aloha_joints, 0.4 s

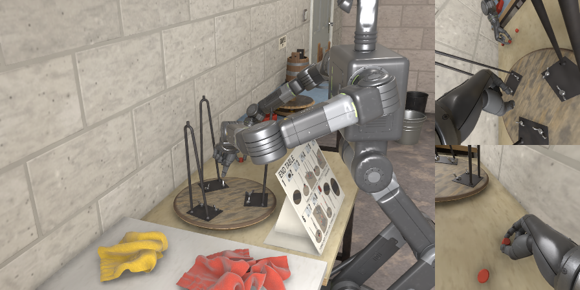R joints 19 69 -51 64 139 -42 -61, 377 -482 19, -11 36 -93, 95 30 0, 6, tips 15 33 124, 16 64 125, 7 44 67, -10 40 60, -21 40 54. L joints 75 19 -98 93 68 -37 -17, 440 -80 142, 27 -1 -96, 3 100 -1, 7, tips 15 -31 124, 15 -62 125, 6 -43 75, -10 -40 66, -21 -39 59. Torso joints 334. Base. Camera 381 1360 818, 5 -93 -37, -100 -4 -4
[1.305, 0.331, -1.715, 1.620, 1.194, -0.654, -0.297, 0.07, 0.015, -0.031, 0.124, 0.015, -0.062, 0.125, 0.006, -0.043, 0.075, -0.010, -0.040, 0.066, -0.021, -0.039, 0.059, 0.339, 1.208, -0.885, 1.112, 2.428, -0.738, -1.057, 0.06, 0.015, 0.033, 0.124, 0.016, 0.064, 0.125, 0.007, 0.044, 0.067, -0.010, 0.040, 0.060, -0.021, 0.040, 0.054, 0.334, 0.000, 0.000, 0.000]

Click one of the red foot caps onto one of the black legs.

[1.305, 0.332, -1.715, 1.621, 1.194, -0.654, -0.297, 0.08, 0.015, -0.030, 0.124, 0.015, -0.063, 0.125, 0.006, -0.043, 0.075, -0.010, -0.040, 0.066, -0.021, -0.039, 0.060, 0.357, 1.290, -0.886, 1.232, 2.400, -0.722, -0.961, 0.00, 0.017, 0.044, 0.121, 0.017, 0.052, 0.122, 0.007, 0.044, 0.063, -0.009, 0.041, 0.057, -0.021, 0.040, 0.052, 0.334, 0.000, 0.000, 0.000]
